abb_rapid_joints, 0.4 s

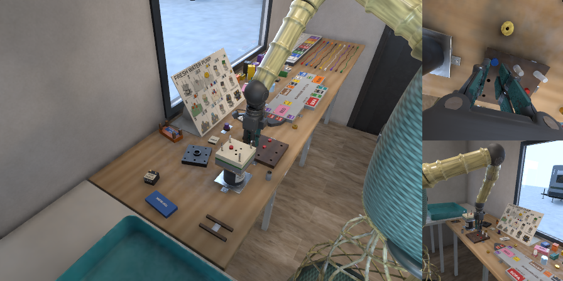R joints 116 20 37 118 -83 -41 77, 601 -66 65, -1 0 -100, 9 -100 0, 22. Torso joints 713. Base. Camera 193 676 744, 50 -60 -63, -77 -64 0
MoveAbsJ [116.3,20.0,36.7,118.1,-83.3,-41.5,77.5], vmax, fine, tool0;
g_MoveTo 21.5;
Set_torso [712.8];
Set_base [0.0,0.0,0.0];

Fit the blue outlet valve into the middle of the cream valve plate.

MoveAbsJ [114.4,18.6,35.2,117.2,-86.0,-39.4,79.7], vmax, fine, tool0;
